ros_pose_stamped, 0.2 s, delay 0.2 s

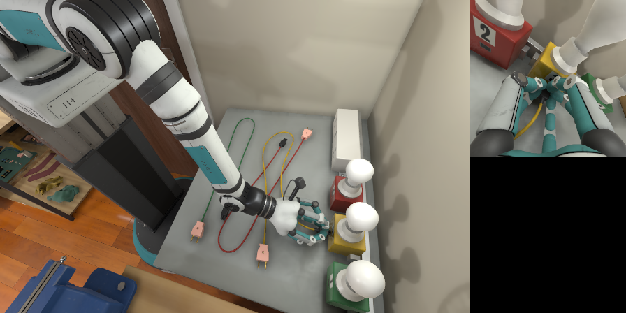R 779 49 47, 89 20 -41, 8 -96 -28, 16, tips 0 -17 142, 10 -4 141, 7 10 141, -5 18 143, -14 -11 143. Camera 743 -192 633, -40 48 -78, 86 48 -15
pose: {position: {x: 0.7792, y: 0.0487, z: 0.0469}, orientation: {x: -0.840, y: 0.039, z: -0.523, w: 0.141}}
gripper: {position: 0.0164}
thumb: {thumb_x: 0.0000, thumb_y: -0.0168, thumb_z: 0.1424}
index: {index_x: 0.0101, index_y: -0.0040, index_z: 0.1408}
middle: {middle_x: 0.0072, middle_y: 0.0104, middle_z: 0.1409}
ring: {ring_x: -0.0053, ring_y: 0.0184, ring_z: 0.1432}
little: {little_x: -0.0144, little_y: -0.0112, little_z: 0.1432}

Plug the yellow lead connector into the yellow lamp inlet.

pose: {position: {x: 0.7833, y: 0.0500, z: 0.0526}, orientation: {x: -0.837, y: 0.038, z: -0.528, w: 0.142}}
gripper: {position: 0.0019}
thumb: {thumb_x: 0.0000, thumb_y: -0.0147, thumb_z: 0.1413}
index: {index_x: 0.0076, index_y: -0.0025, index_z: 0.1393}
middle: {middle_x: 0.0058, middle_y: 0.0076, middle_z: 0.1393}
ring: {ring_x: -0.0048, ring_y: 0.0069, ring_z: 0.1387}
little: {little_x: -0.0075, little_y: -0.0022, little_z: 0.1387}
